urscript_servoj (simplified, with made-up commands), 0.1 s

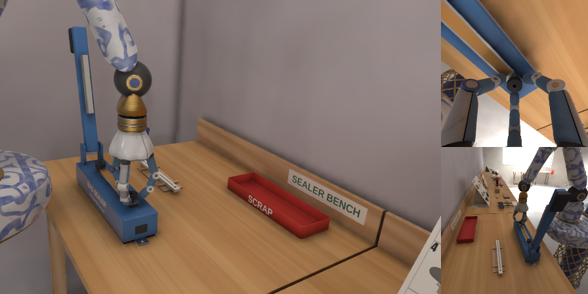R joints 12 21 -4 134 3 25 53, 371 -86 90, -1 0 -100, 32 -95 0, 34, tips 0 -25 147, 21 12 146, -21 13 146. Torso joints 577. Base. Camera 57 -813 490, 57 75 -33, 81 -57 9
servoj([0.2050, 0.3643, -0.0709, 2.3409, 0.0587, 0.4433, 0.9175])
rq_move(195)
set_thumb([0.000, -0.025, 0.147])
set_index([0.021, 0.012, 0.146])
set_middle([-0.021, 0.013, 0.146])
set_torso([0.577])
set_base([0.000, 0.000, 0.0000])

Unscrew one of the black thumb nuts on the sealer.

servoj([0.1240, 0.3688, -0.1593, 2.3387, 0.1309, 0.4499, 1.3231])
rq_move(193)
set_base([0.000, 0.000, 0.0001])
